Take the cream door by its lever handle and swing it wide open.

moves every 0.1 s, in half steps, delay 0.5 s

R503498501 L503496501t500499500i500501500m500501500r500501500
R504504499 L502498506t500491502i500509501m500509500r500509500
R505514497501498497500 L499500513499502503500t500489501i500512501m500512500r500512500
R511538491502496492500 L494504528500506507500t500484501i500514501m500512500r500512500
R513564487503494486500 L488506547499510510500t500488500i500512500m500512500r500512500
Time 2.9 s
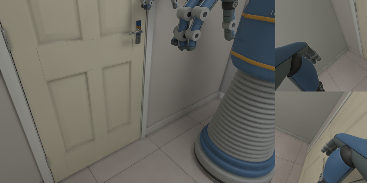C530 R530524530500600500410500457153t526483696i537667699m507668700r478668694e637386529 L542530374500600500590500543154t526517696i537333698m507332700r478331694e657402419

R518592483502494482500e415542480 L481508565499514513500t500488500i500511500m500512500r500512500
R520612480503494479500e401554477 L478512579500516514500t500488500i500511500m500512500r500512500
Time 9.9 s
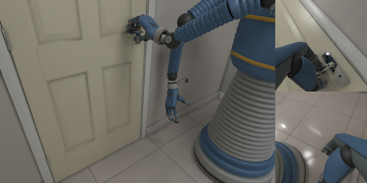C530 R593721542561579505442549435153t526483696i537667698m507668700r478668694e576548549 L494567537442553562532584457020t527449698i537404700m507402700r478401694e618503431

L513530501525500465500t500495500m500505500r500498500
L516530502526500464500t500495500m500505500
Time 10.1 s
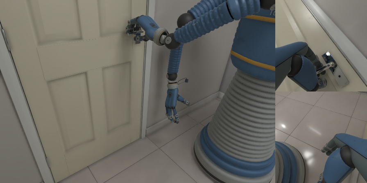C530 R593721542561579505442549435153t526483696i537667698m507668700r478668694e576548549 L494568537444553563534585459013t527446698i537409700m507406700r478405694e618503431

L519530504525498465500t500498500i500505499m500501500
L522528507526498466500t500495498i500509497m500500499r500501500
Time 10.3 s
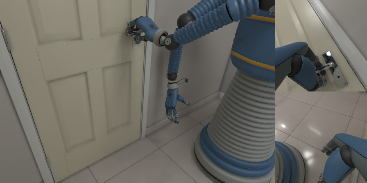C530 R593721542561579505442549435153t526483696i537667698m507668700r478668694e576548549 L494569537446553565538584463008t527444698i537411701m507408700r478407694e618505432

L523524509522498469500t501488495i499514495m500502498r500502499
L523524509520500472500t502480492i499520493m500505497r500504499
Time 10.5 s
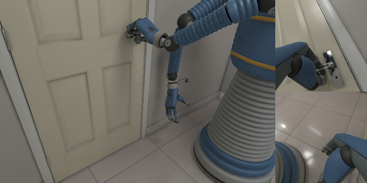C530 R593721542561579505442549435153t526483696i537667698m507668700r478668694e576548549 L495571538452553569547583469004t526441698i537410701m507412700r478406693e619507433

L524518503514500481500t502482493i499519494m501505498
L526516495509500489500t501491497i499515496m500503499
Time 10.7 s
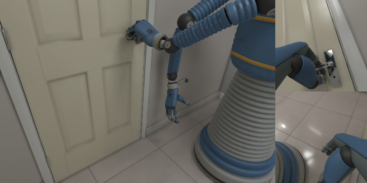C530 R593721542561579505442549435153t526483696i537667698m507668700r478668694e576548549 L496574539460553575558578477000t527437698i537408701m507415700r478405694e619508434

L527508482505502497500t500498499i499510497m501500500
L528502470502504499500t500504501i500504499m500498501r500499500
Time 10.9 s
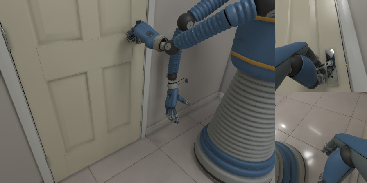C530 R593721542561579505442549435153t526483696i537667698m507668700r478668694e576548549 L497575540465551579566573483000t527434697i537408701m507415699r478405694e619510434

L530502459499508503500t499507501i500501499m500497501
L534500446497510507500e505500463
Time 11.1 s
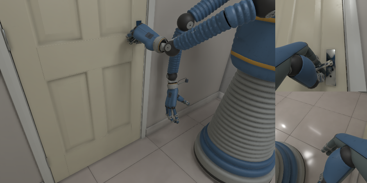C530 R593721542561579505442549435153t526483696i537667698m507668700r478668694e576548549 L498576541468549581571569486000t527429695i537410700m507416698r478407693e619511435

L535494429492512517500t500504501r500499500
L535488412486514526500t501493498i500507498m500502499r500501500
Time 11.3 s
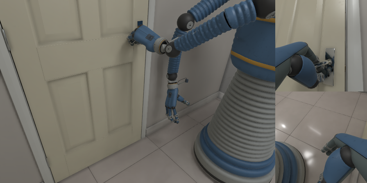C530 R593721542561579505442549435153t526483696i537667698m507668700r478668694e576548549 L500578541471548583574566488000t527429695i537412700m507417698r478408693e619511435

L536482395482516531500t502483494i499513496m500505498r500502499
L537478385480518535500t503479492i499515494m500506497r500503499
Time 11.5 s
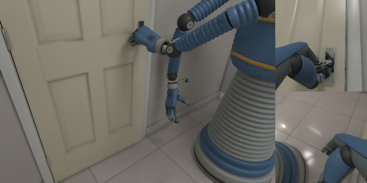C530 R593721542561579505442549435153t526483696i537667698m507668700r478668694e576548549 L502578538473548583575565487000t527432696i537412700m508416699r478407693e619510432

L538476377478518536500t502485494i499512495m500503498
L537476370477518534500t501493497i500508497m500501499r500501500e510470438
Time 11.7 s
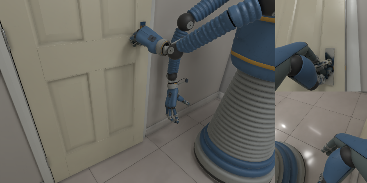C530 R593721542561579505442549435153t526483696i537667698m507668700r478668694e576548549 L504578533474548584573567484000t526436696i537411700m507415699r478406693e619508428

L535478367476516533500t501500500i500503499m500498501r501500500e514462441
L533478365477514530500t500506502i500499501m500497502r500499500e512462446
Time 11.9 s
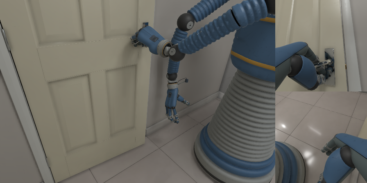C530 R593721542561579505442549435153t526483696i537667698m507668700r478668694e576548549 L507577526473550582566572478000t526433696i538413700m507416699r478406694e619506423

L531482365477510527500t500506502
L527482370479506523500t500505501
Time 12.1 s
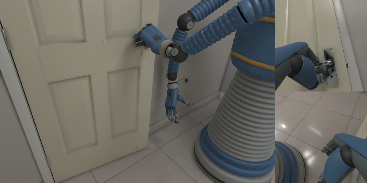C530 R593721542561579505442549435153t526483696i537667698m507668700r478668694e576548549 L510575516471553580557576470000t526431695i537414699m507418698r478407693e620501416

L525488371479504519500t501493498i500505498m500502499r500501500
L520490367479502516500t502482494i499511496m500505498r500503499
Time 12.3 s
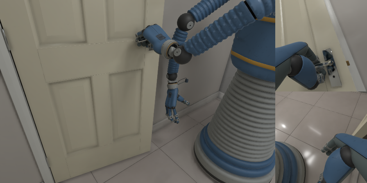C530 R593721542561579505442549435153t526483696i537667698m507668700r478668694e576548549 L513573505469556577547580461000t526431695i538414699m507417697r478407693e621497410

L516492365479502516500t503478492i499513495m501506497r500504499e523484451
L511492364481500515500t502488496i499508497m500502499
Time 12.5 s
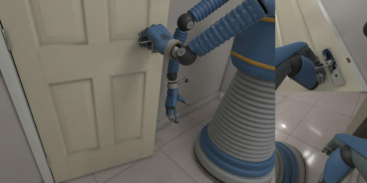C530 R593721542561579505442549435153t526483696i537667698m507668700r478668694e576548549 L515572493466558574538581454000t526435696i538413700m507415699r478406693e622492403

L506492364482500517500t501496498i500505498m500499500r500502499
L502492365482500517500t500503500i500501500m500497501r500501500
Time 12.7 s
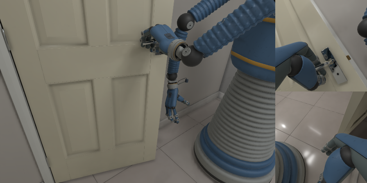C530 R593721542561579505442549435153t526483696i537667698m507668700r478668694e575548549 L517571482463560571531580448000t526437697i538413700m507415699r478404694e624487398

L497492368482500519500t500506501i500498500m500497501r501500500
L492492368482500519500t500505501i500497501r500501500
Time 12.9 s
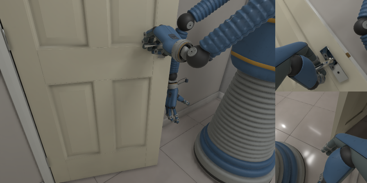C530 R593721542561579505442549435153t526483696i537667698m507668700r478668694e575548549 L519571471460563567527578443000t526432695i538415699m507418698r478405694e626483393

L488492369483500521500i500497501e514542474
L485492368485500522500t501497499i500499500m500501500
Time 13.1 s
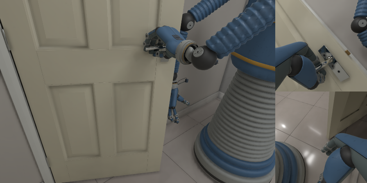C530 R593721542561579505442549435153t526483696i537667698m507668700r478668694e576548549 L519571462458564564524576440000t526431695i538415699m507418698r478406694e629481388

L481492376485496522500t502487496i500505498m500503499r500506498
L481494388485494522500t503478493i499510496m500506498r501507497
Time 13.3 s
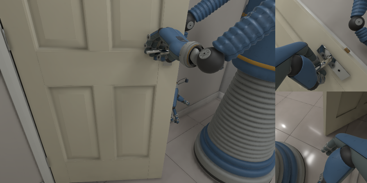C530 R593721542561579505442549435153t526483696i537667698m507668700r478668694e576548549 L519571450455565561521574436000t526433695i538415699m507417698r478406694e631480385

L482494407487492523500t502483494i499508497m500504498
L484496424488492522500t501491497i500504499m500501500r501506498
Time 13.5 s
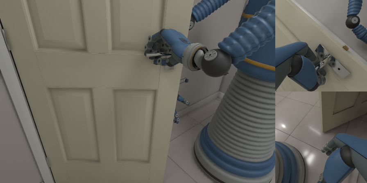C530 R593721542561579505442549435153t526483696i537667698m507668700r478668694e576548549 L518571436451566557515571431000t526438696i537415699m507415699r478404695e632480382

L485496441490492518500i500505498r500505498
L488496453493492514500t502487495i500508497m500501499
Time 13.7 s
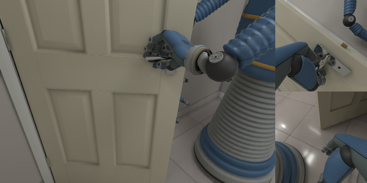C530 R593721542561579505442549435153t526483696i537667698m507668700r478668694e576548549 L516570425447565555509568428000t526436696i537416699m507415699r478403695e633483380

L492494467494494513500t502495498i499501499m500495500r500500499
L496494476t501512501i500492500m500488501r500495499
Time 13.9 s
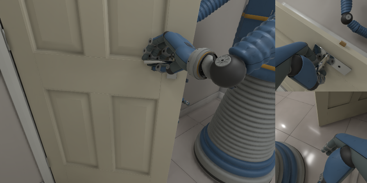C530 R593721542561579505442549435153t526483696i537667698m507668700r478668694e576548549 L514570415443564552506566425000t526433695i537416698m507418698r478403695e634487378

L500490486498496508500t501523503i500483501m500481501r501495499
L501486490500496507500t501523503i500484501m500483501r500494500
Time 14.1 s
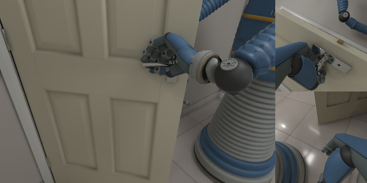C530 R593721542561579505442549435153t526483696i537667698m507668700r478668694e576548549 L512569408438561549502564423000t526433695i538416699m507418698r478405694e635490377

L504484492500496507500t500513502i499484501m500489500r500492501
L507486493500498507500i499485501m500491500
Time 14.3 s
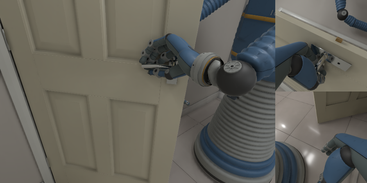C530 R593721542561579505442549435153t526483696i537667698m507668700r478668694e576548549 L511569404435559547500562422000t526432695i538416699m507417698r478405694e636493377

L506488491i499488500m500497500
L506490491499500506500i500491500m500501500r500499500
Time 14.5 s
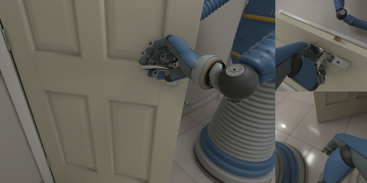C530 R593721542561579505442549435153t526483696i537667698m507668700r478668694e576548549 L510570402433558547499562421001t526438695i537413698m507409699r478402693e636495376

Li500495500
Li500499500
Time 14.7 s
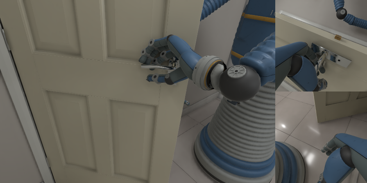C530 R593721542561579505442549435153t526483696i537667698m507668700r478668694e576548549 L510569401432557546498562422025t527452697i537403699m507398699r478400693e636496376

Li500503500
Li501504500
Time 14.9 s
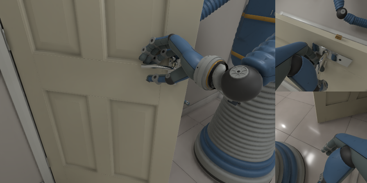C530 R593721542561579505442549435153t526483696i537667698m507668700r478668694e576548549 L510567400430555546497562422038t526456698i536393700m507392699r478394694e637495375

Li501505500
L507494500i500505500
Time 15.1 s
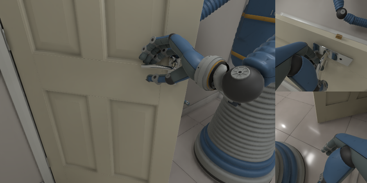C530 R593721542561579505442549435153t526483696i537667698m507668700r478668694e576548549 L509567399429554546496562422040t526456698i536387699m507393699r478393694e637496375

L512486497
L522476490
L541460478503498501500
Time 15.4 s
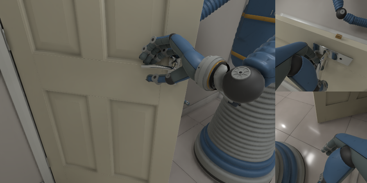C530 R593721542561579505442549435153t526483696i537667698m507668700r478668694e576548549 L509567399429554546496562421039t526456698i536388699m507394699r478393694e637496375

Re505508497 L556448465504494499500e536440450
L568446458511486495500
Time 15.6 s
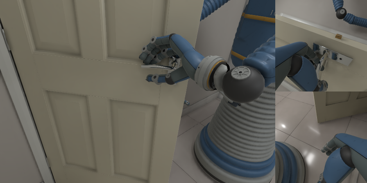C530 R593721542561579505442549435153t526483696i537667698m507668700r478668694e576548549 L509567399429554546496562421038t526456698i537390699m507394699r478393694e637496375

L570452457516478492500
L571466463521472488500
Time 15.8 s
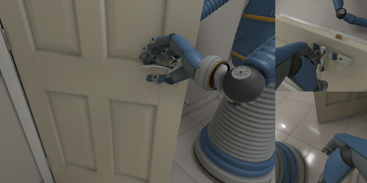C530 R593721542561579505442549435153t526483696i537667698m507668700r478668694e576548549 L510567399429554546496562421036t526456698i537394699m507394699r478393694e637495374

L568474472524468489500
L566482480524466489500
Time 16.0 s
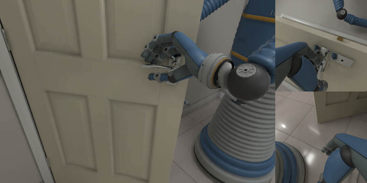C530 R593721542561579505442549435153t526483696i537667698m507668700r478668694e576548549 L512564397429554545497562422036t526456698i537394699m507394699r478393694e639490372

L565486486523464487500
L564492489523464487500e578480448
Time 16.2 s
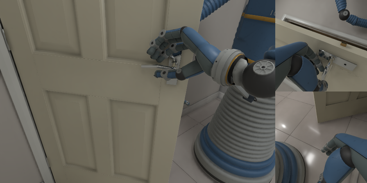C530 R593721542561579505442549435153t526483696i537667698m507668700r478668694e576548549 L516561395428553544499563422036t526456698i537394699m507394699r478393694e644480365

L567496492524466486500e578492451
L567502496524468486500
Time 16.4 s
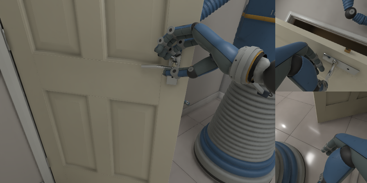C530 R593721542561579505442549435153t526483696i537667698m507668700r478668694e576548549 L523556390425553540509568427036t526456698i537394699m507394699r478393694e652472358

L569504500524468486500
L568506505523466485500
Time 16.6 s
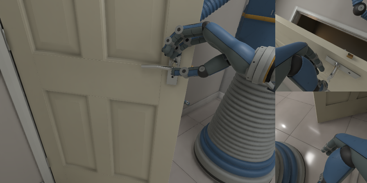C530 R593721542561579505442550435153t526483696i537667698m507668700r478668694e576548549 L529555388422552535519573434036t526456698i537394699m507394699r478393694e659467352

L567506511523466485500
L566508521522468483500
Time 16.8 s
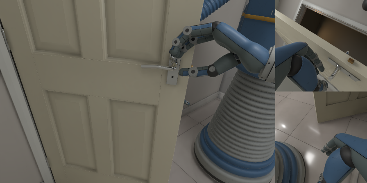C530 R593721542561579505442549435153t526483696i537667698m507668700r478668694e576548549 L534554386420553529530576442036t526456698i537394699m507394699r478393694e668464347

L564508528522468483500
L561508539522468483500
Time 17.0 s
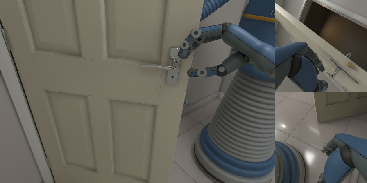C530 R593721542561579505442549435153t526483696i537667698m507668700r478668694e576548549 L538554385420554525537578450036t526456698i537394699m507394699r478393694e676463342

L560508547521466481500
L555506557520466480500
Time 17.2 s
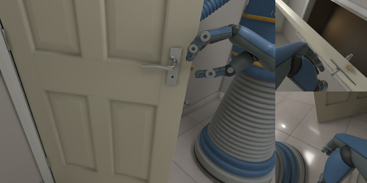C530 R593721542561579505442549435153t526483696i537667698m507668700r478668694e576548549 L544555385420556520546580460036t526456698i537394699m507394699r478393694e683463339

L550506568517466479500
L541504581516466480500
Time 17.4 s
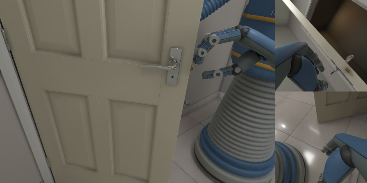C530 R593721542561579505442549435153t526483696i537667698m507668700r478668694e576548549 L550556385421559515554580472036t526456698i537394699m507394699r478393694e688463337

L534504595515466478500
L522500610513464480500e375502565
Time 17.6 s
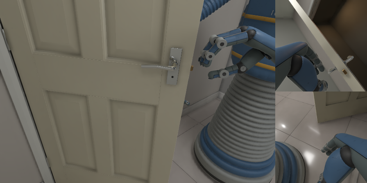C530 R593721542561579505442549435153t526483696i537667698m507668700r478668694e576548549 L556558387423562511560578484036t526456698i537394699m507394699r478393694e691462336

L513496621511464481500
L495490630509462485500
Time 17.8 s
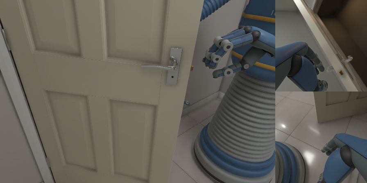C530 R593721542561579505442549435153t526483696i537667698m507668700r478668694e576548549 L561559391425566507566575496036t526456698i537394699m507394699r478393694e691461336

L478484634506462487500
L455478632503462491500e346536640
